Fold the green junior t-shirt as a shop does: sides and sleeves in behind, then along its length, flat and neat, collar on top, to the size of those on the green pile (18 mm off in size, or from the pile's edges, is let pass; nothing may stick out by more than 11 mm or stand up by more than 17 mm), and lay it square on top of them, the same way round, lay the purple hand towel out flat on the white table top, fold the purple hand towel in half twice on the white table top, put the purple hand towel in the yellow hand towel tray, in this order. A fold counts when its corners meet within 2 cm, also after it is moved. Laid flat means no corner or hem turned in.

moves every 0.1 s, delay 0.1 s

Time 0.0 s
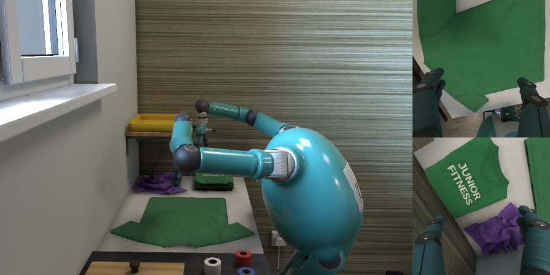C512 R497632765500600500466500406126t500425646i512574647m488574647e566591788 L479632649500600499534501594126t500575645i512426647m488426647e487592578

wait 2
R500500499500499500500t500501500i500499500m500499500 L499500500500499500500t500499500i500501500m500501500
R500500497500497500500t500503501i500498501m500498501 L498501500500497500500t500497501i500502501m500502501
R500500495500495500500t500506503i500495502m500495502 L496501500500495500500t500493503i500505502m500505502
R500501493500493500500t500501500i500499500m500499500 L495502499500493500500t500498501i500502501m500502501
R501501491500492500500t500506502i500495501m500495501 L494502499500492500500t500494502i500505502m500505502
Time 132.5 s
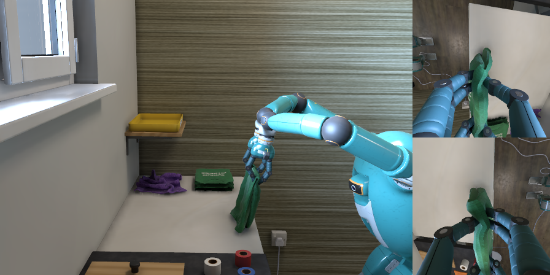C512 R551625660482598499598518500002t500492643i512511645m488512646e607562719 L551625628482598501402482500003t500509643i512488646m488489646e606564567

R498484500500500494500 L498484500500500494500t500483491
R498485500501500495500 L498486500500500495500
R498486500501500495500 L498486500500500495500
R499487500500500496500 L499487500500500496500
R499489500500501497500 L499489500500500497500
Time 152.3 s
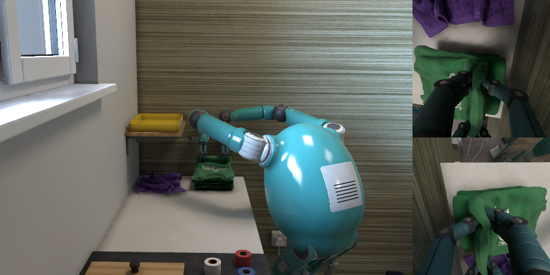C512 R528649784500599486500486401001t500493643i512511646m488511646e602584784 L497649785496599486499514599003t500508643i512488646m488489646e493583718

R500509507502500500500 L500508506502500499500
R500507506 L500507506501500499500
R500505504501500500500 L500505505501500499500
R500504503 L500504503
R500503502 L499503502
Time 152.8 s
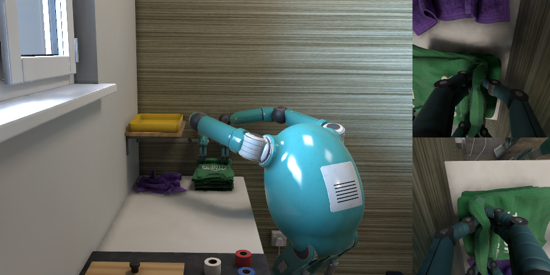C512 R529653787500599489500489401001t500493643i512511646m488511646e602586784 L497653788498599489499511599003t500508643i512488646m488489646e494586720

hold
R500501501 L500501501
hold
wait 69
R501500501501500500500 L500500500501501499500
R501500502502500500500
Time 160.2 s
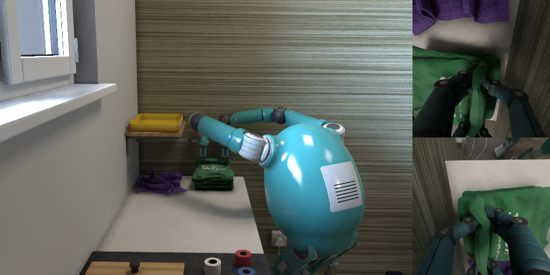C512 R528654788500599489500489401001t500493643i512511646m488511646e602586784 L497654788498599489499511599003t500508643i512488646m488489646e494586720

R500501502 L500501501501501499500
R500502502501501500500 L500501503502501499500
R501502503502501500500 L500501503
R501501503 L500501503501500500500
R500501502501500500500 L500502503502500500500
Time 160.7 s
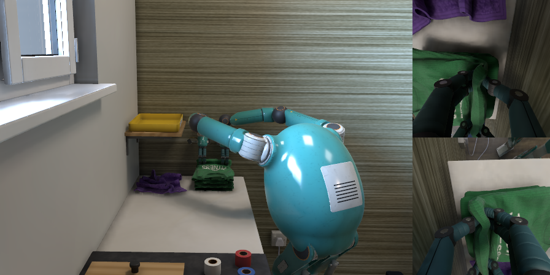C512 R529655789500600492499492400001t500493643i512511646m488511646e602586784 L497654789499600492501508600003t500508643i512488646m488489646e494587720

R500502503502501500500 L500502503502501499500
R500502503 L500501503
R501501503 L501501503501500499500
R501501502501500500500 L501501503501500500500
L500501502501500500500
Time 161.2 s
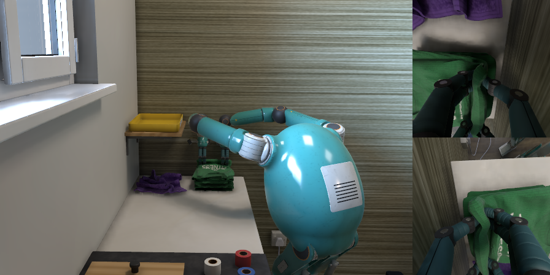C512 R529655791500600494498494400001t500493643i512511646m488511646e602586784 L497655791501600494502506600003t500508643i512488646m488489646e494588720

hold
hold
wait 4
Rt500514492i500487494m500487494 L499501500500500501500t500485493i500515494m500514494
Rt500510495i500490496m500490496 Lt500489495i500511495m500511495
R499500500501500500500t500499500i500498499m500497499 L500500500t500499500i500504499m500503499
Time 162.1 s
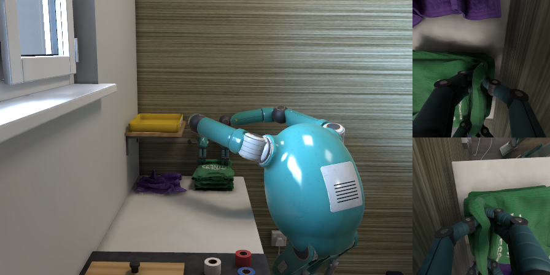C512 R529655790500600495499495400001t500493643i512511646m488511646e602586784 L497656791500600495502505600003t500508643i512488646m488489646e494588720

Rt500493502i500503501m500502501 L500499500501500500500t500506502i500499500m500498500
R500500500501500500500t500490502i500506501m500506501 Lt500509501i500495500m500495500
R500500500501500500500t500491502i500506501m500506501 L500500499501500500500t500509501i500494500m500494500
R500500500502501500500t500492501i500506500m500506500 L501500499502501500500t500507500
R500500499t500496500m500504500 Li500496500m500496500
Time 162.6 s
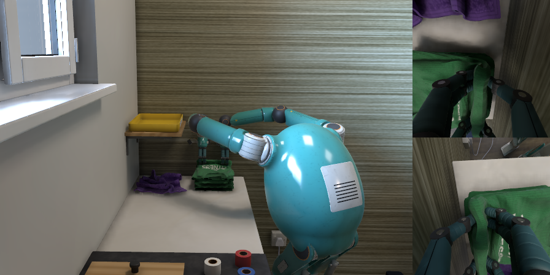C512 R529655791500600497498497400017t500482646i512516647m488516647e602585784 L497655791500600497502503600017t500518645i512484646m488484646e493587719

R500499499501500500500t500497500i500504500m500504500 L500499499501500500500t500503500i500496500m500496500
R500499500501499500500
R500499500501500500500t500497500i500504500m500504500 L500499500501500500500t500503500i500496500m500496500
R500499499501500500500 L500499500
R500499499501500500500t500497500i500504500m500503500 L499499500501500500500t500503500i500497500m500497500
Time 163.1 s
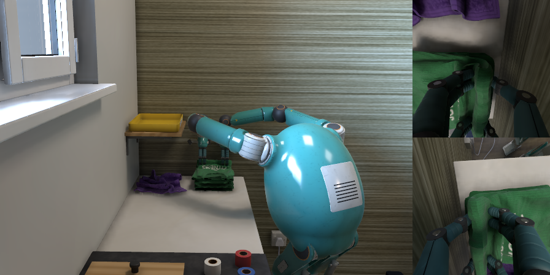C512 R529655790500600499498499400025t500478646i512520647m488520647e602584784 L497655791500600499502501600026t500522645i512480646m488480646e492587718

R500499500 L500499499
R500499500m500502500 L500498499i500498500m500498500
R500498500
R500498499t500499500i500501500 L500498500
R500496500m500501500 L500496500i500499500
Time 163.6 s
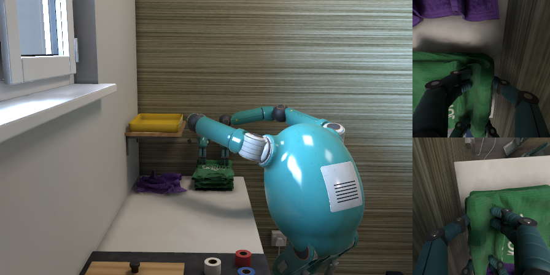C512 R529654790500600500498500400031t500475646i512524646m488524647e602584784 L497654791499600499502501600032t500525645i512476646m488476646e491586717

R500495500 L500494500
R500493500 L500493500
R500492499i500501500m500501500 L500492500t500501500i500499500m500499500
R500491499 L500491499
R500491500 L500491499
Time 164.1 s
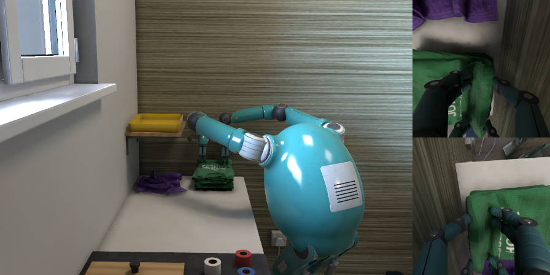C512 R529651790500600500498500400033t500474646i512524647m488524647e602582783 L497651791499600500502501600033t500525645i512475646m488476646e491584717

R500490500 L500491500
R500491499 L500491500
R500491498 L501491498501500500500
R501490496 L501490496
R501490494 L500490494500500501500
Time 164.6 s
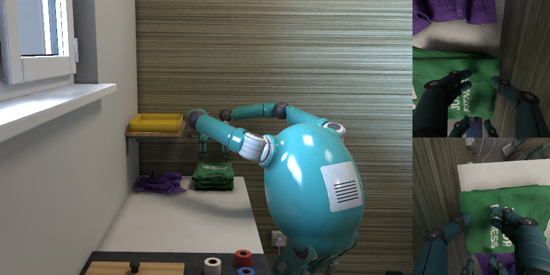C512 R529646789500600500498500400033t500474646i512525647m488525647e603579783 L497646790499600500502500600034t500526645i512475646m488475646e491582715

R501491493 L501491492500500502500
R501492493 L501492492500500502500
R500492493 L501492493500500502500
R500493494 L501493495500500502500
R501495495 L500495496
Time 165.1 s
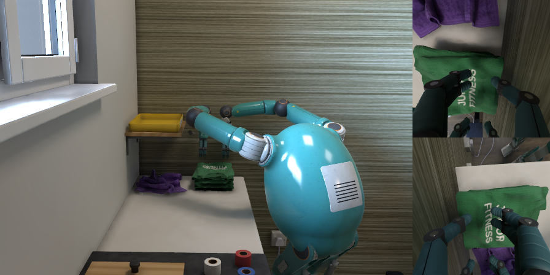C512 R529641786500600500498500400033t500474646i512525647m488525647e603576782 L498641786496600500502500600034t500526645i512475646m488475646e490578712

R501497497 L500497496499500501500
R500498498 L500498498
hold
hold
hold
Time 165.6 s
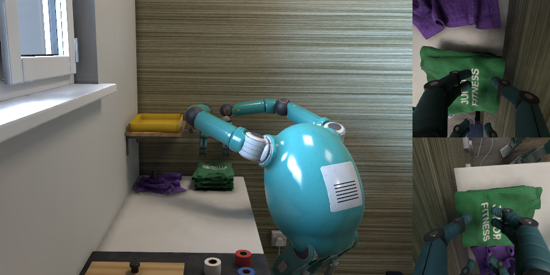C512 R529639784500600500498500400033t500474646i512525647m488525647e604575782 L498640785495600500502500600034t500526645i512475646m488475646e489578711

R500502499501500500500t500499500i500501500m500501500 L501501498t500501500
R500504497t500497500i500502500m500502500 L501503497501499500500t500502500i500498500m500498500
R500506495 L501506495501499499500
R500509494t500497500i500503500m500503500 L501509493500500498500t500503500i500496500m500496500
R500512493 L500511493500500498500
R501512492t500497500i500503500m500503500 L500512493500500498500t500503500i500497500m500497500
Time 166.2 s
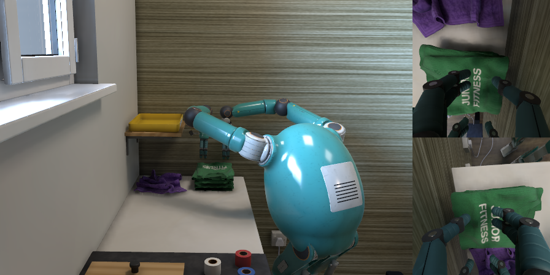C512 R529642782500600501498501400038t500471646i512527647m488527647e603576782 L498642783496600500501500600038t500528646i512473647m488473647e488579709

R501512493 L500512493500500498500e495501494
R500512494i500502500m500502500 L500511493500500498500t500502500i500498500m500498500
R500512494 L500511494
R501512495i500501500m500501500 L500513495t500501500
R500511497 L500512496500500499500
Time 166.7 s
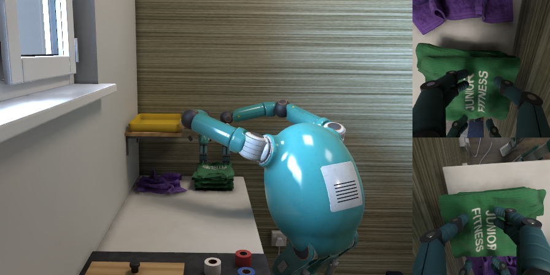C512 R530649779500600501498501400044t500469646i512530647m488530647e603578782 L498648779499600500501500600044t500531646i512470647m488470647e485580706

R500511497 L500511497
R500511498 L500510498
R500511498 L500511498
R500510499 L500510499
R500509499 L500509500
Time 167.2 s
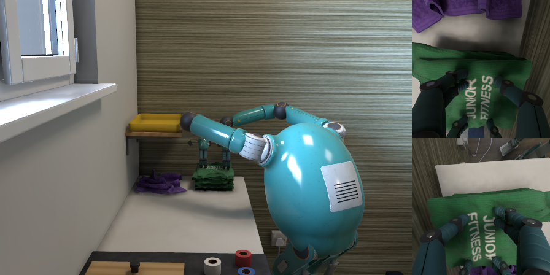C512 R530655777500600501498501400045t500469646i512530647m488530647e602581783 L498655777500600500501500600045t500532646i512469647m488469647e484583705

R500507499 L500507500
R500504500
L500501500
L500501500
Rm500501500
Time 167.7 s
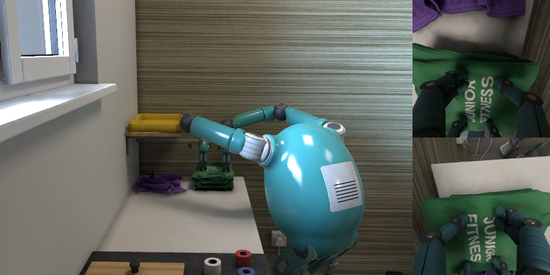C512 R530658777500600501498501400045t500469646i512530647m488530647e602582783 L498657777500600500502500600045t500532646i512469647m488469647e484584705

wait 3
R500501500
L500501500
R500502500
L500502500
R500502500
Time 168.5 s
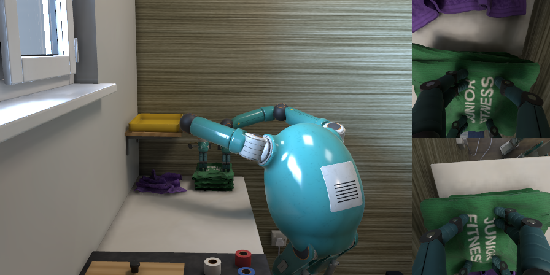C512 R530658777500600501498501400045t500469646i512530647m488531647e602582783 L498658777500600500502500600045t500532646i512469647m488469647e483585705

Rm500501500 L500502500
hold
Rt500499499
Ri500501500 L500501500
R500501500
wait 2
L500501500
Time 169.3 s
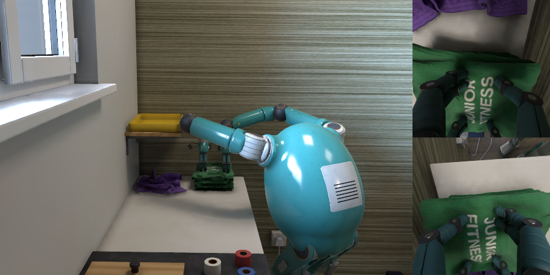C512 R530659777500600501498501400046t500468645i512531647m488531647e602582783 L498659777500600500502500600045t500532646i512469647m488469647e483585705

R500501500t500500501
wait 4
Lt500501500
R500501499 L499501500m500499500
L499501499
R500501498 L500501498
L500501498
R500501498 L500501498
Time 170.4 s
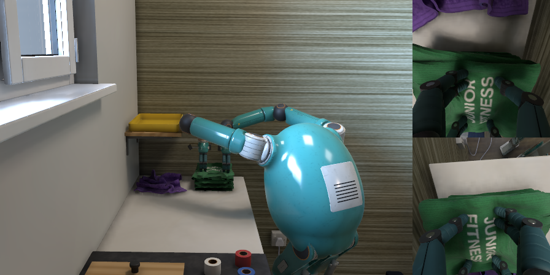C512 R530659777500600501498501400046t500468646i512531647m488531647e602582783 L498659777500600501502499600046t500532646i512469647m488469646e483585705

R500501497 L500501498
R499501497 L499500497
R499500497 L499501497m500499501
R500501497t500500499 L500501497
R500501497 Lt500499500
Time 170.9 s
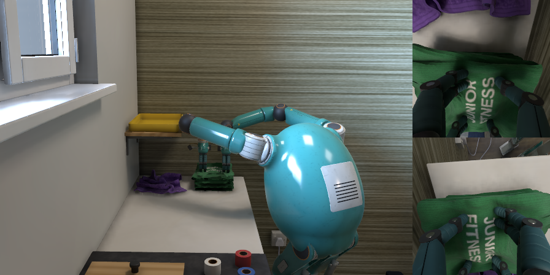C512 R530659775500600501498501400046t500468646i512531647m488531646e601582783 L498659776500600501502499600046t500533646i512469647m488469646e483585704

R500501498 L500500498
R500500498i500501500 L500501497
R500501498 Lm500499500
R500501498t500501500 L499501498
hold
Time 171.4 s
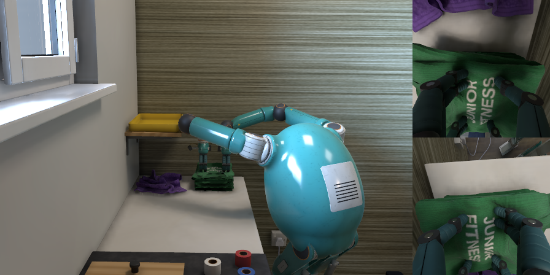C512 R530659774500600501498501400046t500467645i512530646m488531646e601582783 L498659775500600501502499600046t500532646i512469647m488469647e482585703

hold
hold
R500498500 L500499500
R500496500t500501501 L500497500
R500493500500499500500 L500493500
R500490500 L500489500500499500500
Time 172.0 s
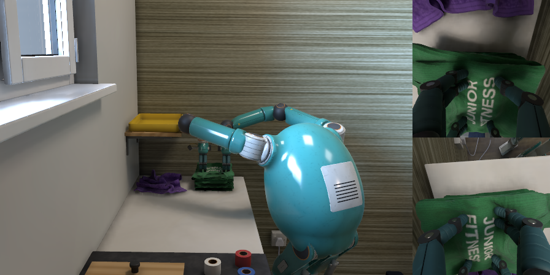C512 R530659774500600501498501400046t500468645i512531646m488531646e601582783 L498659774500600500502500600046t500532646i512469646m488469647e482585703

R500487500500499500500 L501486500
R500485500 L501485500499499500500
R500485499499499500500m500499500 L500485499499500501500m500500499
R500486498i500499500 L500486498500500502500
R501488496500500500500 L500488496500500502500
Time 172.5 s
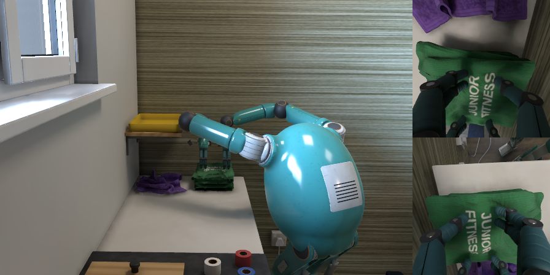C512 R530652774500600500500500400045t500468646i512531646m488531647e602578782 L498652774499600500500500600046t500532646i512469646m488469647e482581702

R502488494 L500488493500500502500
R502488491 L499488490500500502500
R503488488 L499489488500500502500m500500501
R504489486 L500490486500500502500
R504490485 L500490484
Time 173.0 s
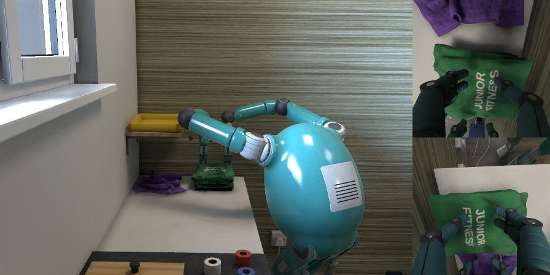C512 R531645770500600500500500400045t500468646i512530646m488530647e603574781 L498645770496600500500500600046t500532646i512469646m488469646e482578698

R503492486 L500492485500500501500
R503495487 L499494487499500501500
R502497491 L499496491499500501500
R501498495 L500497495500500501500
R501499497
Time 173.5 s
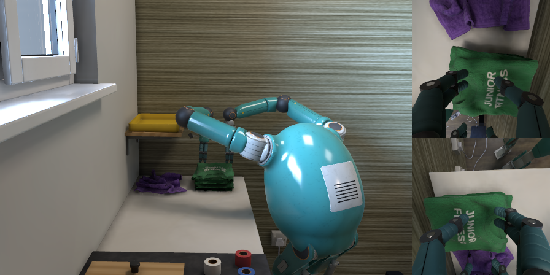C512 R533641762500600500500500400045t500469646i512530646m488530647e604570780 L498641762493600500500500600046t500532646i512469646m488469647e480575691

L500500499
R500500500
hold
Lm500501500
R501500500 L499500499
R503500499500500501500 L498500498500499501500t500499500
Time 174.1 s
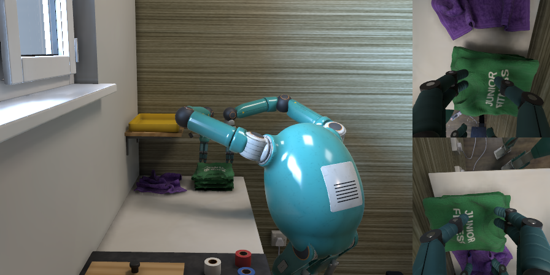C512 R533641762500600500500500400045t500469646i512530646m488530647e604570780 L498641762493600500500500600045t500532646i512469646m488469647e479575691

R506499498500500502500 L496500496500498503500t500496499i500503499m500504499
R509498498500500503500 L495500494501498505500t500497500i500503500m500503500
R511498497500500503500 L493501491501497506500t500497499m500503499
R512498497500500503500 L491502490501496507500t500498500i500502500m500502500
R512498497500500504500 L489502489501495508500t500498500m500502500
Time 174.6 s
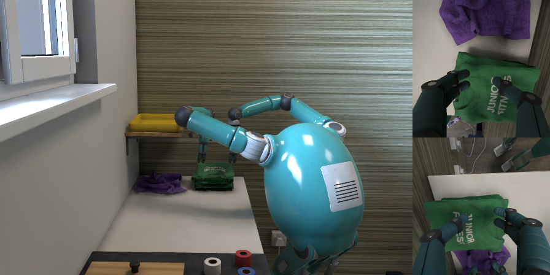C512 R537640761495600500500500400045t500469646i512530646m488530647e609568783 L495641759485599500496499600039t500528645i512472646m488473646e479574689

R513498497500500504500 L488502489501495508500t500494499i500504499m500505499
R513498496500500503500 L487502489501495509500t500499500i500501500m500501500
R513498496500500503500 L487503490501495509500t500494499i500506499m500505499
R512498496500500504500 L488504491501495509500t500501501i500499501m500499501
R512498497500500504500 L487505492501495509500t500495499i500504499m500504499
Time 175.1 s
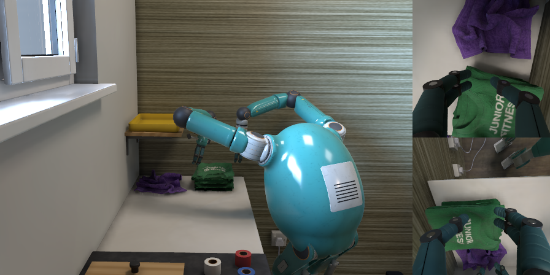C512 R544639759488599500500500400045t500469646i512530646m488530647e617565786 L488642753469595500487495599031t500524644i512476646m488476646e478574685

R512498497499500503500 L485507492501495508500t500501501i500501501m500500501e500498496
R510499497499500502500 L485509492502495508500t500497500i500502500m500503500e499501496
R507499498500500502500 L485512493502496508500t500502501i500500501m500499501e498504497
R504498499 L486515495502496508500
L491518497502497506500m500499500
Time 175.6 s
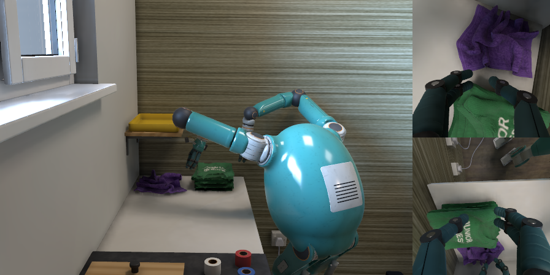C512 R549638757483599500500500400045t500469646i512530646m488530647e624564789 L479647749455589500480490597028t500523645i512477646m488478647e477575683

L496518499501498504500
L498517500
L499517500
L499514500
L499512500
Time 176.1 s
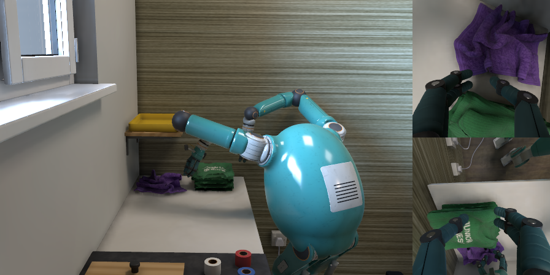C512 R549638757483599500500500400045t500469646i512530646m488530647e624563789 L477657748450587500477487597030t500524645i512477647m488477646e476579685

L500508500
L500505500
hold
L500501500
hold
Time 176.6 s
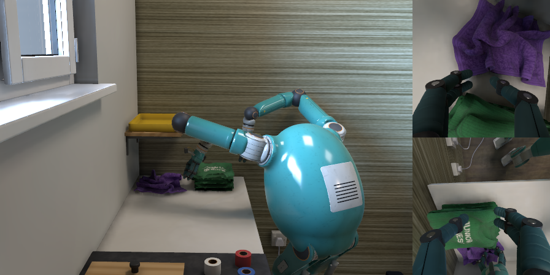C512 R549638757483599500500500400045t500469646i512530646m488530647e624563789 L477660748450587500478487597030t500524645i512477647m488477646e476580686

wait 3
L501499500
hold
L502500500
L502500500
L503500500
L504500500
